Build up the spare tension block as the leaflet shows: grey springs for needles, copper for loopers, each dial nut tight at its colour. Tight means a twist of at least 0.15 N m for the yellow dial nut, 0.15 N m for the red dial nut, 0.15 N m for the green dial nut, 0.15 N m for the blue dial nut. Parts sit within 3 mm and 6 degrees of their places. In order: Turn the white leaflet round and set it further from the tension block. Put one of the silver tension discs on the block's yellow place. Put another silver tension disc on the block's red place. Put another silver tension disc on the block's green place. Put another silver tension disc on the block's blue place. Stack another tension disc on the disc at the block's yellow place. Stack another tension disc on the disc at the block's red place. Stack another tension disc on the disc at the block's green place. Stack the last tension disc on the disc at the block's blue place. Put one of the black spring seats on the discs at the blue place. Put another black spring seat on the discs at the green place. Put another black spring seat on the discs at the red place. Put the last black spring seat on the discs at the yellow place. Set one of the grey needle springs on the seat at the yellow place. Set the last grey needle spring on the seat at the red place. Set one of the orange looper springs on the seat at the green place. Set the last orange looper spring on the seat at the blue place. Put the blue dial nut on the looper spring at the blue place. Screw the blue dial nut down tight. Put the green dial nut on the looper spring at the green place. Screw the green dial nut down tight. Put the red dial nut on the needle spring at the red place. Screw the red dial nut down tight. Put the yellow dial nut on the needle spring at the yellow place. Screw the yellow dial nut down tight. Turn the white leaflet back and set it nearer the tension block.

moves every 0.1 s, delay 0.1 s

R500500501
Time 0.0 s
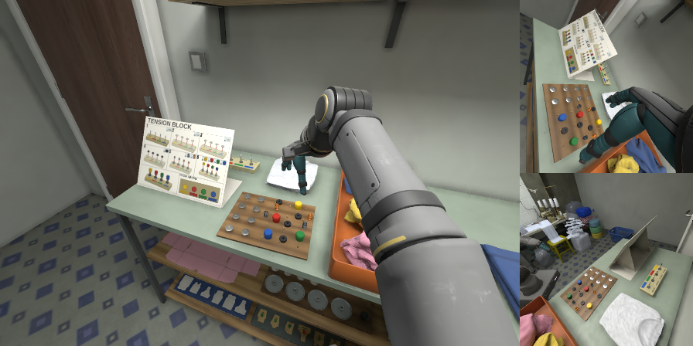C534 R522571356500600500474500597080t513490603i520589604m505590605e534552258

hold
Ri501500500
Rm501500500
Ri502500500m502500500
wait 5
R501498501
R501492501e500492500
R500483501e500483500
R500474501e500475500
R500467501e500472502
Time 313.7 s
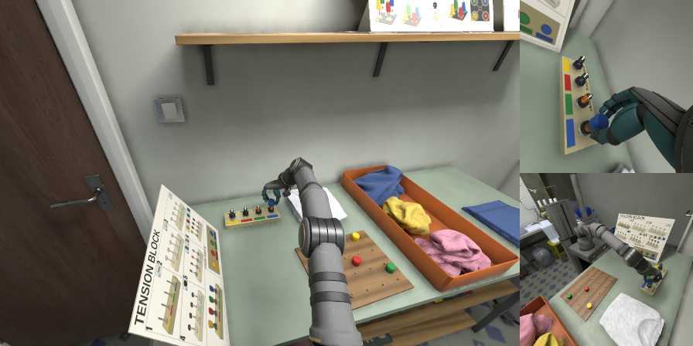C534 R514647422500600500418500558029t513518605i520559605m505560606e535594332

R500500500500497500500t500506500i500494500m500494500
R500500500500497500500t500505499i499497499m500497499
R500500500500497500500t501515496i498493498m500493497
R500500500500499500500t502524491i498489496m499489495
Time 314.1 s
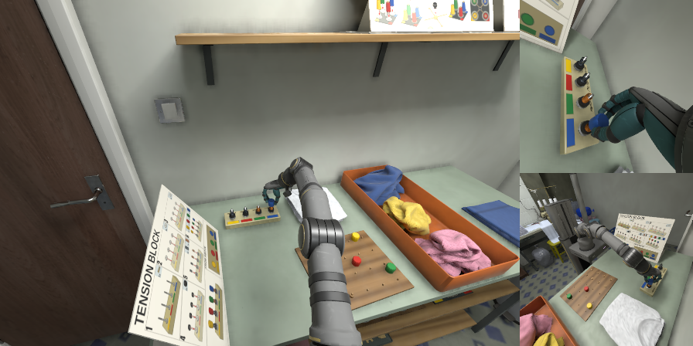C534 R514647422500600500417500555022t513521605i520555606m505556606e535596332

R500499500500512500500t502526490i498488496m499488495
R500499500500528500500t502527490i498486496m499487495
R500499500500541500500i498487496
R500499500500549500500
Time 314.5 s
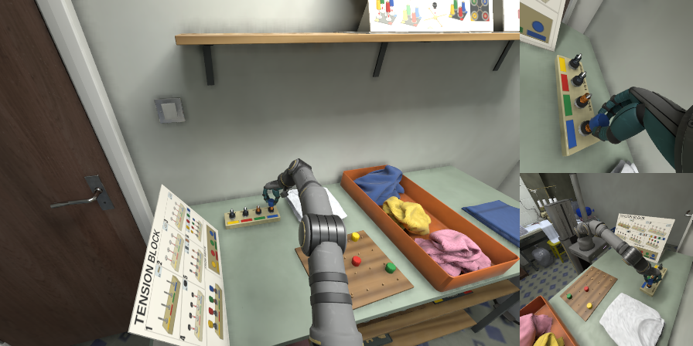C534 R514647422500600500426500568020t512522605i520554605m505555605e535591331

R501499500501552500500
R501500500501552500500e455478480
R501500500501551500500
R502500500500550500500t507527490m500486494
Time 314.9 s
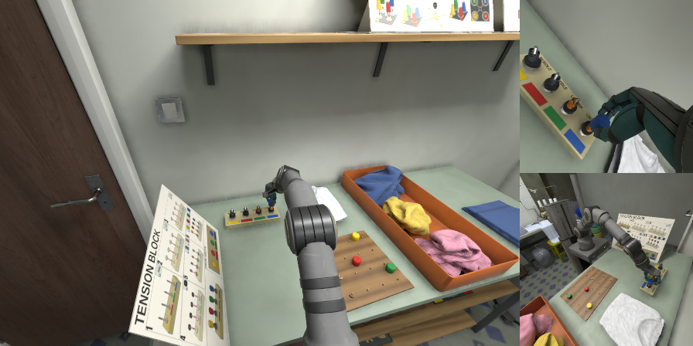C534 R514647422500600499475500597019t509523604i520553605m504556606e525578324

R502499500500550500500
R501499500500550499500
R501499500500552499500t510526490
R501498500500554499500
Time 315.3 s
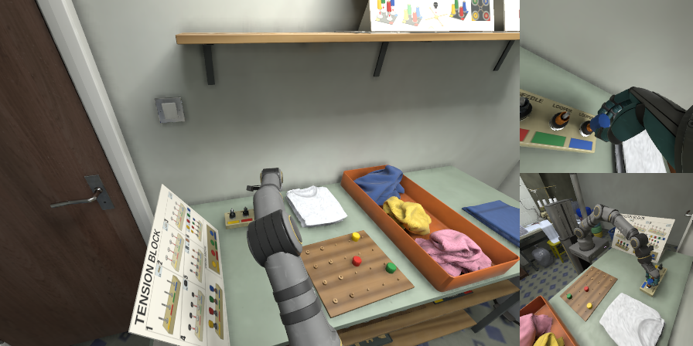C534 R515647422499600499523501597019t508523604i521553605m505556606e509581321

R501499500501548499500
R500499499501532499500t512526490
hold
hold
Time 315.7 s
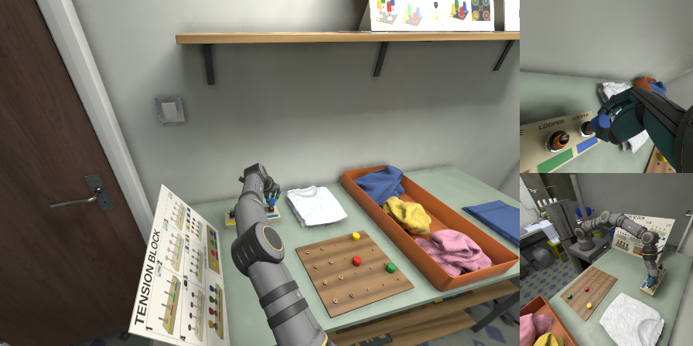C534 R515647423500600500571500571019t507523604i521553605m505556606e501593323

Rt514526490m499484493
hold
Rt512521493i497490497m500487495
Rt504508498i499496499m501495498
R501499499500500500500t499500500i500501500m501500500
